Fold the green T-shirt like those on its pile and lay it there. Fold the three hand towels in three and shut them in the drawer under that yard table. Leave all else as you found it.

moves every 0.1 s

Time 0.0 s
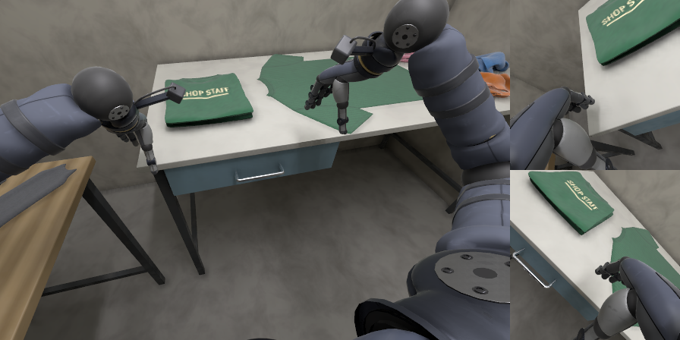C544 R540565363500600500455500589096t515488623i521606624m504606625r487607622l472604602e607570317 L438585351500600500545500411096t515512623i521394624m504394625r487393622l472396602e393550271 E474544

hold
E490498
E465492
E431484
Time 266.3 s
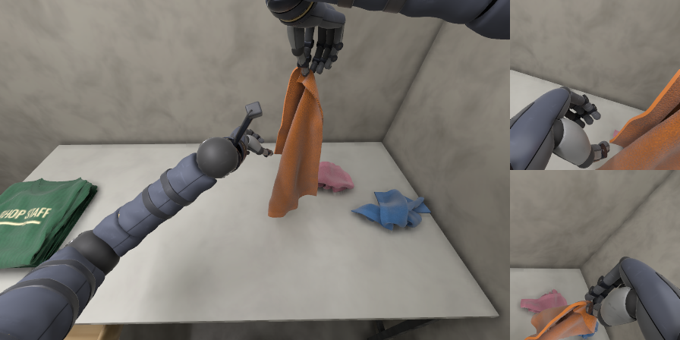C545 R526541365517597520563474573000t512536625i521551626m504552626r488547621l472549609e575508303 L507594366567564538549500413035t515478624i521428625m504428625r487427622l472425609e422604296 E500545

L511505507
L511504508
L512501508
L513500507
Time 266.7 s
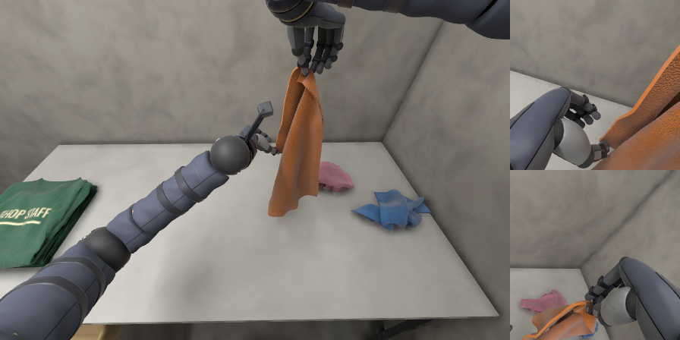C545 R526541365517597520563474573000t512536625i521551626m504552626r488547621l472549609e575508303 L512595370567564538549500413035t515478624i521428625m504428625r487427622l472425609e427604298 E500545

L512500506
L510500505
L508500504
L505500503
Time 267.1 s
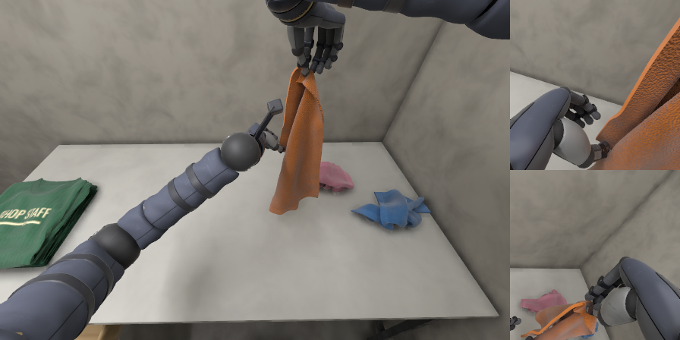C545 R526541365517597520563474573000t512536625i521551626m504552626r488547621l472549609e575508303 L516595372567564538549500413035t515478624i521428625m504428625r487427622l472425609e432603300 E500545

hold
L501500500
hold
hold
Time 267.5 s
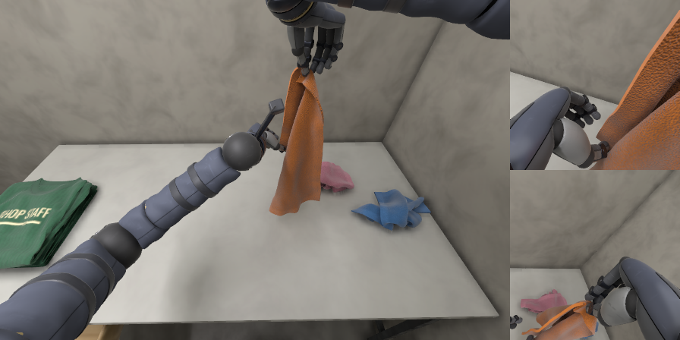C545 R526541365517597520563474573000t512536625i521551626m504552626r488547621l472549609e575508303 L516595372567564538549500413035t515478624i521428625m504428625r487427622l472425609e433603300 E500545

hold
hold
hold
hold
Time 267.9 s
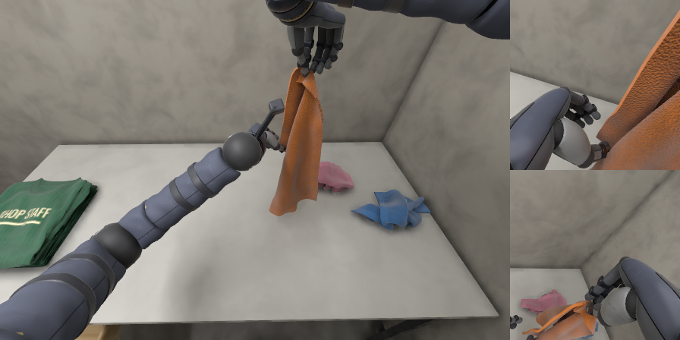C545 R526541365517597520563474573000t512536625i521551626m504552626r488547621l472549609e575508303 L516595372567564538549500413035t515478624i521428625m504428625r487427622l472425609e433603300 E500545

hold
hold
hold
hold
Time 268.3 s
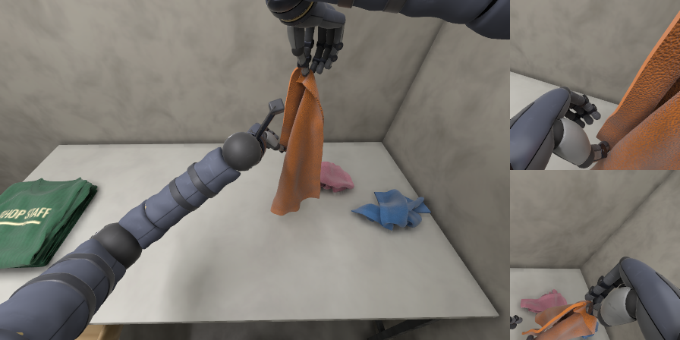C545 R526541365517597520563474573000t512536625i521551626m504552626r488547621l472549609e575508303 L516595372567564538549500413035t515478624i521428625m504428625r487427622l472425609e433603300 E500545

hold
hold
hold
hold
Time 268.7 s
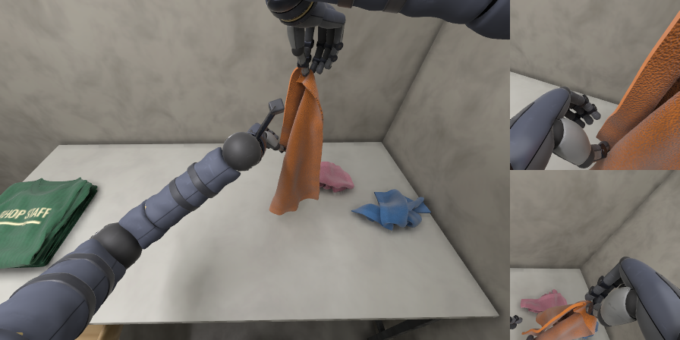C545 R526541365517597520563474573000t512536625i521551626m504552626r488547621l472549609e575508303 L516595372567564538549500413035t515478624i521428625m504428625r487427622l472425609e433603300 E500545

hold
hold
hold
hold
hold
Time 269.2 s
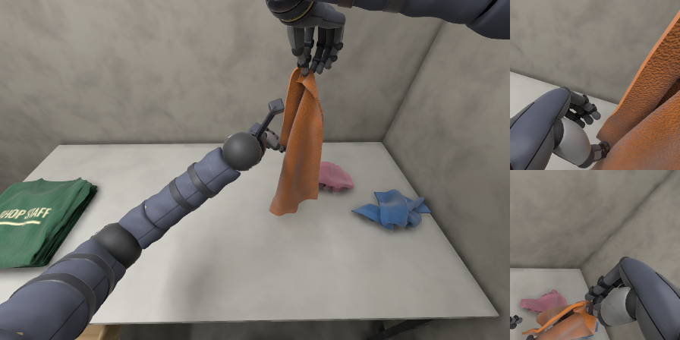C545 R526541365517597520563474573000t512536625i521551626m504552626r488547621l472549609e575508303 L516595372567564538549500413035t515478624i521428625m504428625r487427622l472425609e433603300 E500545

hold
hold
hold
hold
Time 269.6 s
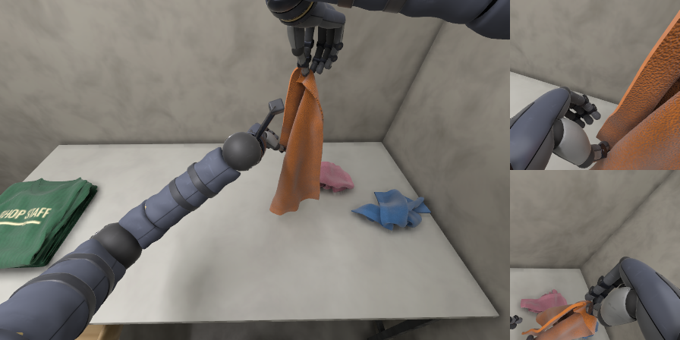C545 R526541365517597520563474573000t512536625i521551626m504552626r488547621l472549609e575508303 L516595372567564538549500413035t515478624i521428625m504428625r487427622l472425609e433603300 E500545

hold
hold
hold
hold
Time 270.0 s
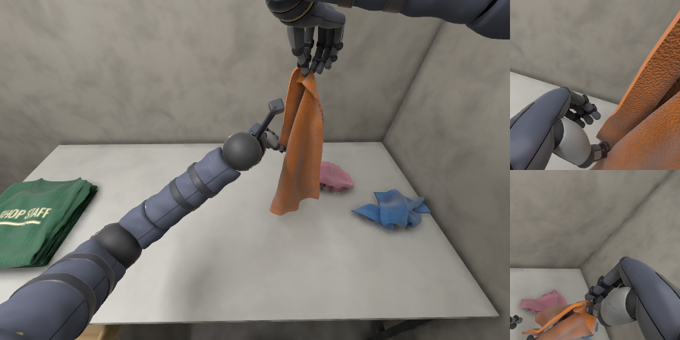C545 R526541365517597520563474573000t512536625i521551626m504552626r488547621l472549609e575508303 L516595372567564538549500413035t515478624i521428625m504428625r487427622l472425609e433603300 E500545

hold
hold
hold
hold
hold
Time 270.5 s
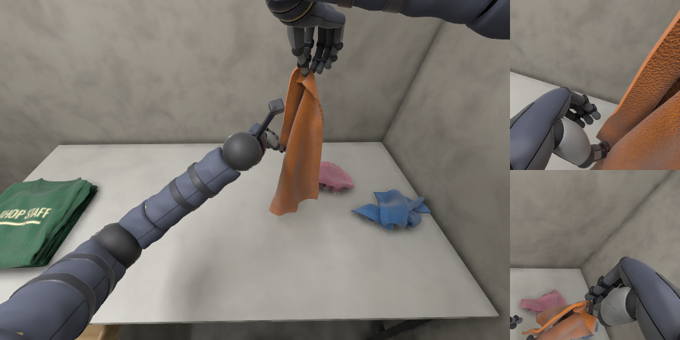C545 R526541365517597520563474573000t512536625i521551626m504552626r488547621l472549609e575508303 L516595372567564538549500413035t515478624i521428625m504428625r487427622l472425609e433603300 E500545

hold
hold
hold
hold
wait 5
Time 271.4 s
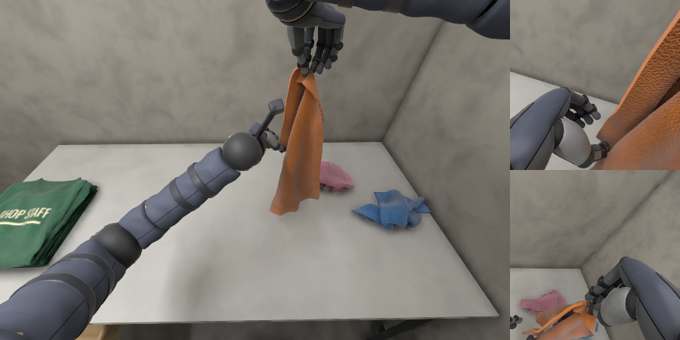C545 R526541365517597520563474573000t512536625i521551626m504552626r488547621l472549609e575508303 L516595372567564538549500413035t515478624i521428625m504428625r487427622l472425609e433603300 E500545

hold
hold
L502501502t500496500i500504500m500504500r500505500l500504500
L504501503t500495500i500505500r500506500l500505500
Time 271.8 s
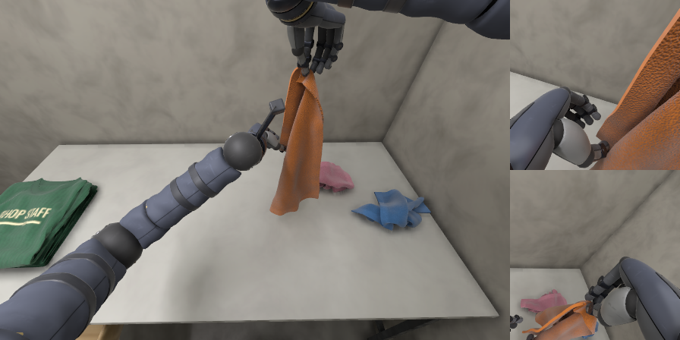C545 R526541365517597520563474573000t512536625i521551626m504552626r488547621l472549609e575508303 L517595373567564538549500413032t515477624i521430625m504430625r487430622l472427609e433603300 E500545

L504502504i500505500m500505500r500506500l500505500e503496503
L504502504t500496500i500505500m500505500r500504500l500505500
L503502504499499500500
L504502504m500501500r500505500l500506500
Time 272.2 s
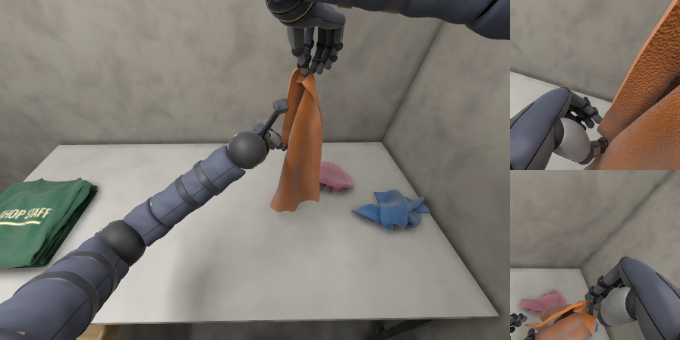C545 R526541365517597520563474573000t512536625i521551626m504552626r488547621l472549609e575508303 L519596375567564537549499413021t516472624i521435625m504435625r487435622l472433609e434602301 E500545

L504502504t500490497i500506498m500502499r500505500l500506500
L504502504t500499500i500502500m500501500r500503500l500503500
Lt500494499i500504499m500502500r500503500l500503500
Lt500496499i500503499
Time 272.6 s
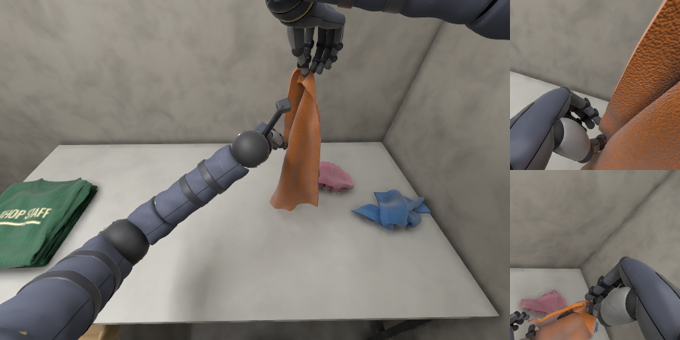C545 R526541365517597520563474573000t512536625i521551626m504552626r488547621l472549609e575508303 L520597376567564537549499413013t515467623i521440625m504437625r487440622l472438609e436602301 E500545

Li500503499m500502500r500503500l500503500
L500500500t500499500i500501500
Lt500503501i500499501
Lr500501500
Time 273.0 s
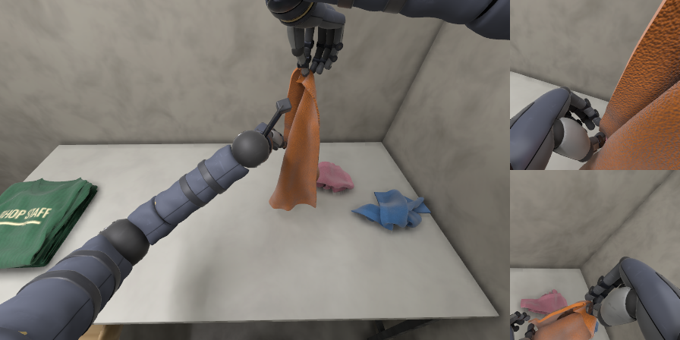C545 R526541365517597520563474573000t512536625i521551626m504552626r488547621l472549609e575508303 L520597376567564538549499413010t515465623i521441625m504438625r487442622l472440609e436602301 E500545

Lt500503501r500502500l500501500
Lt500503501
Lt500504501i500495500m500497500r500492500l500493500
Li500495501r500492499
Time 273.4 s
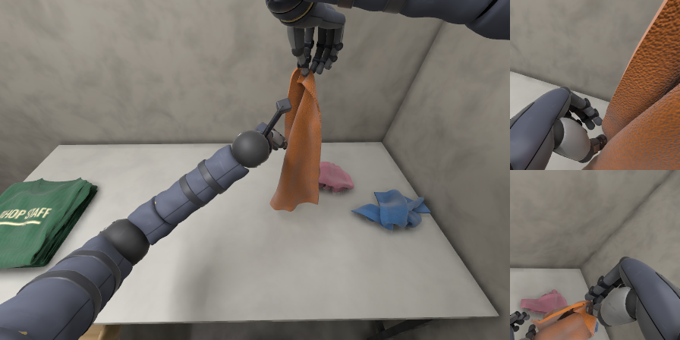C545 R526541365517597520563474573000t512536625i521551626m504552626r488547621l472549609e575508303 L520597376567564538549499413016t515469624i521438625m504437625r487440622l472438609e436602301 E500545

Lr500493500
hold
Lr500499500
hold
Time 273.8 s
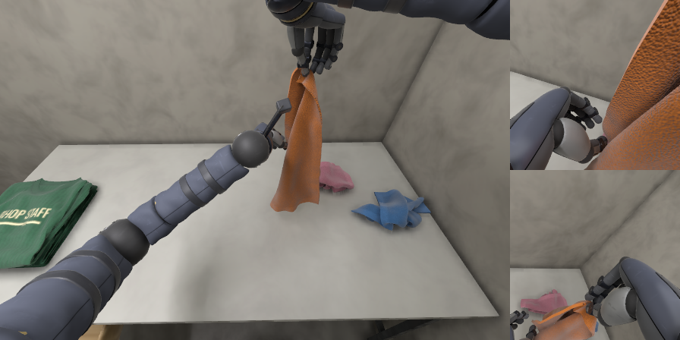C545 R526541365517597520563474573000t512536625i521551626m504552626r488547621l472549609e575508303 L520597376567564538549499413020t515470624i521435626m504435625r487435622l472434609e436602301 E500545

hold
hold
hold
hold
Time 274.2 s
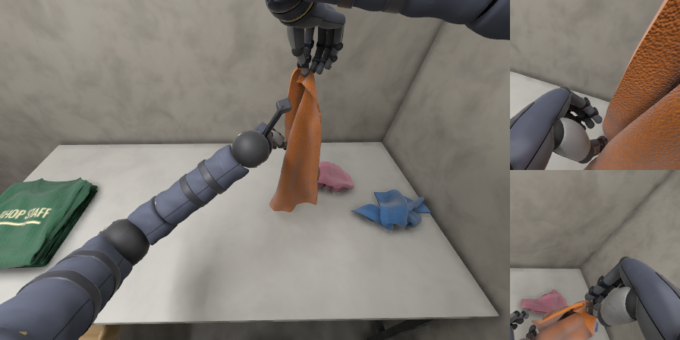C545 R526541365517597520563474573000t512536625i521551626m504552626r488547621l472549609e575508303 L520597376567564538549499413020t515470624i521435626m504435625r487435621l472434609e436602301 E500545

hold
hold
hold
hold
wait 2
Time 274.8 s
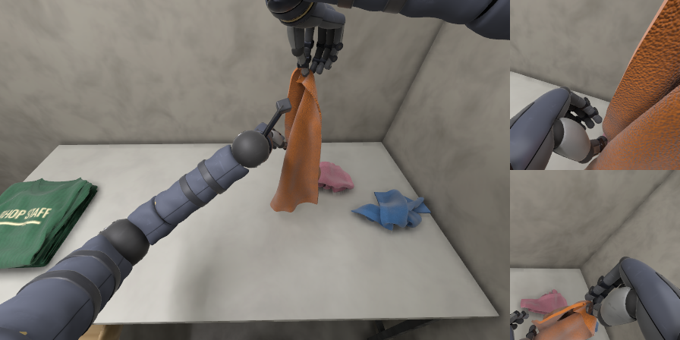C545 R526541365517597520563474573000t512536625i521551626m504552626r488547621l472549609e575508303 L520597376567564538549499413020t515470624i521435626m504435625r487435621l472434609e436602301 E500545

hold
hold
hold
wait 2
R500502499499499500500 L497500498500501501500t500507500i500494499m500493500r500493500l501492500
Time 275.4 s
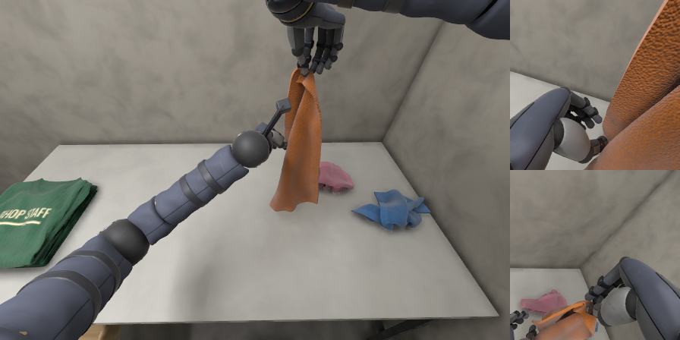C545 R526541365517597520563474573000t512536625i521551626m504552626r488547621l472549609e575508303 L520597376567564538549499413020t515470624i521435626m504435625r487435621l472434609e436602301 E500545

R501504499499498500500e503497496 L493500497
R502507499500497500500e506495494 L488500495500502500500i500494500
R503509498500496500500e509497495 L485501493500503500500
R502510498500494500500e511501498 L482502492500504500500
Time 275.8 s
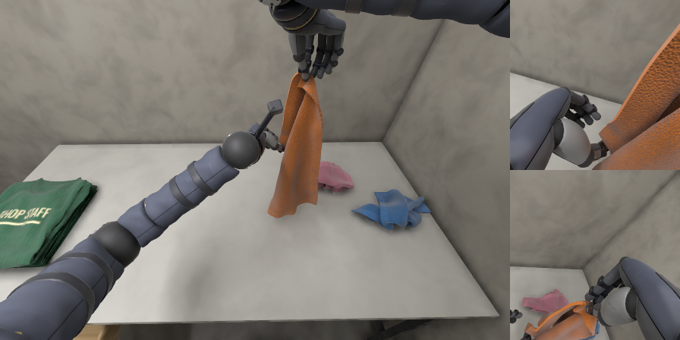C545 R527544365516597520559474576000t512536625i521551626m504552626r488547621l472549609e578507301 L515597374567565536547500412033t515477624i521429625m504429625r487428621l473426609e431603300 E500545

R502512499500494500500e512504499 L481504493500505500500
R501514499500493500500 L480505495500505500500
R500515500500493500500 L479506496500504500500
R499516501499494501500 L480508498501505500500
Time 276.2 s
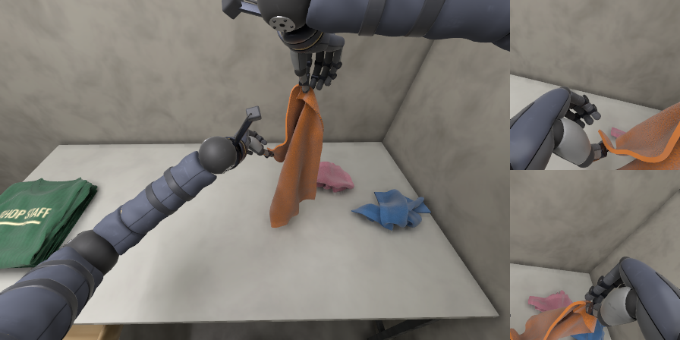C545 R527550364514597522551474582000t512536625i521551626m504552626r488547621l472549609e582510301 L507599371570565531541500409034t515477624i521428626m504428625r487428621l473426609e420604296 E500545

R498516501499495501500 L481510500501506499500e474498489
R497516502500496500500 L482512500500506498500e475498489
R495515503500497500500 L482513500500506499500
R494515504500497500500 L483514500500506499500
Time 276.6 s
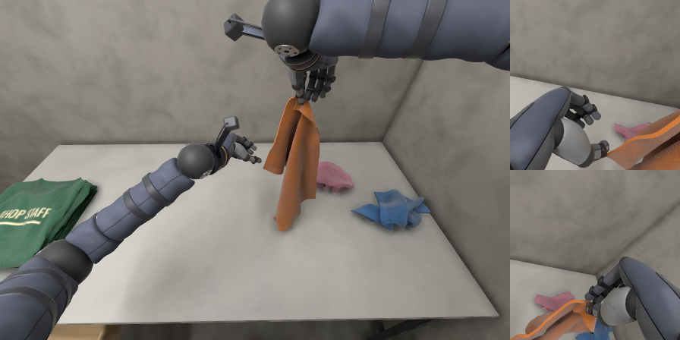C545 R526557365512597522546475585000t512536625i521551626m504552626r488547621l472549609e584513303 L499604371573563525532500405034t515477624i521428626m504428625r487428621l473426609e410604291 E500545

R493514504500496500500 L484515501500506499500
R492514505500496500500 L484515501500506499500
R491514505500497500500 L483514501501505499500
R490512506 L483514501
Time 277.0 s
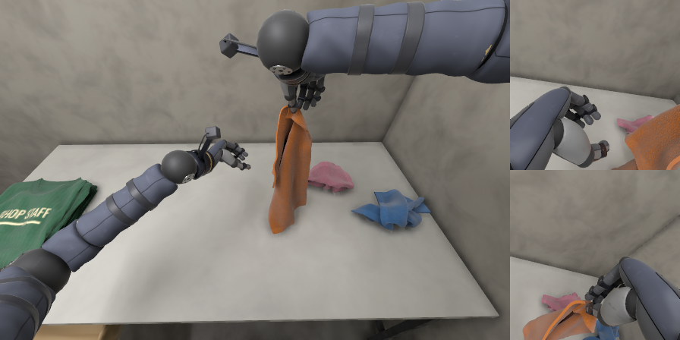C545 R522563368511597523541475588000t512536625i521551626m504552626r488547621l472549609e582517306 L492611371576562519523501403034t515477624i521428626m504428625r487428621l473426609e402603285 E500545

R489512507500499500500e489503505 L483513502
R488511508500499500500e488504506 L482512503
R487510508500498500500e489510508 L483512504
R486510509e488512509 L484512506
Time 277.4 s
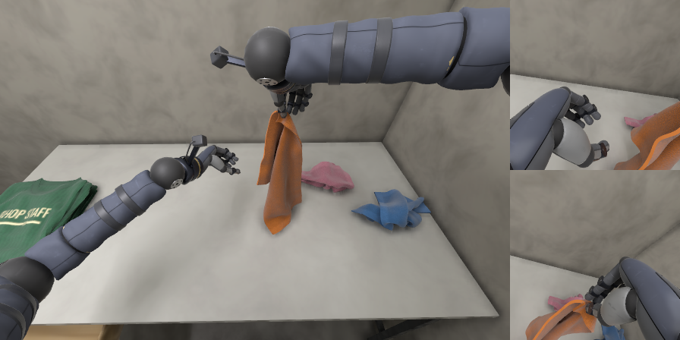C545 R517568371510597523539475589000t512536625i521551626m504552626r488547621l472549609e578519309 L484616372576562519523501403034t515477624i521428626m504428625r487428621l473426609e398603282 E500545

R485510510e485509508 L484512507
R485508510501499500500e485506506 L485510507
R486507508e486505505 L486508506
R489505506 L489505504
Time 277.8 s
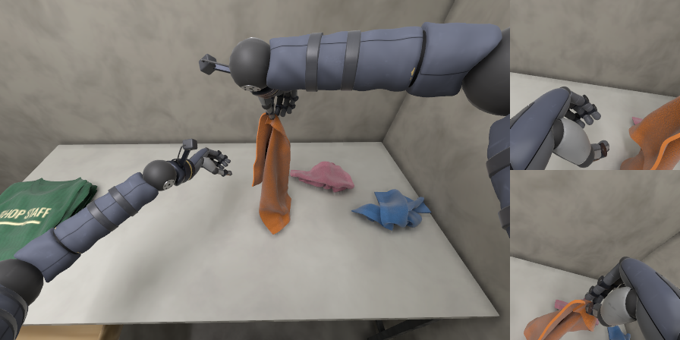C545 R510572375510597523538474589000t512536625i521551626m504552626r488547621l472549609e571523311 L477621375576562518523501403034t515477624i521428626m504428625r487428621l473426609e395601280 E500545

R493503504 L493504503
R497501502
hold
hold
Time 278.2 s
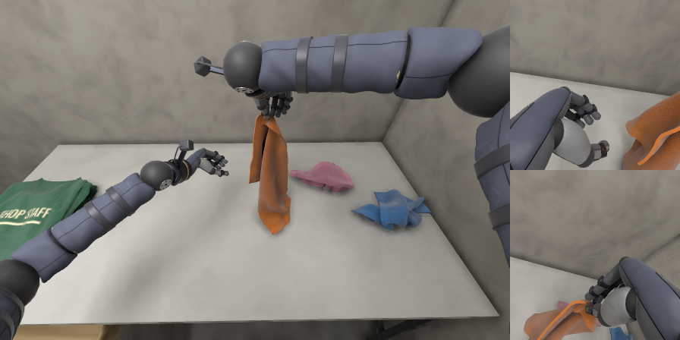C545 R508573376510597524538474589000t512536625i521551626m504552626r488547621l472549609e569524312 L475622376576562519523501403034t515477624i521428626m504428625r487428621l473426609e394601280 E500545

L500500500
hold
hold
hold
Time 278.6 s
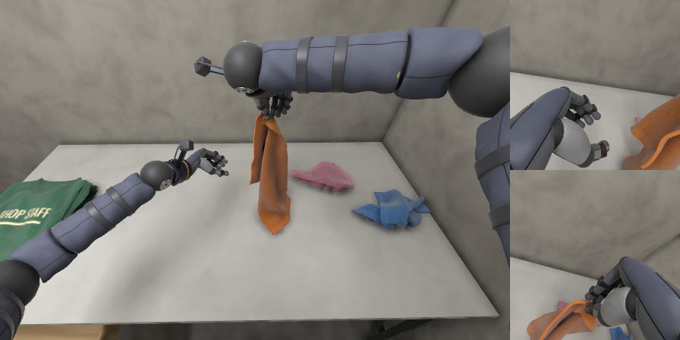C545 R508573376510597524538474589000t512536625i521551626m504552626r488547621l472549609e569524312 L475622376576562519523501403034t515477624i521428626m504428625r487428621l473426609e394601280 E500545

hold
hold
hold
hold
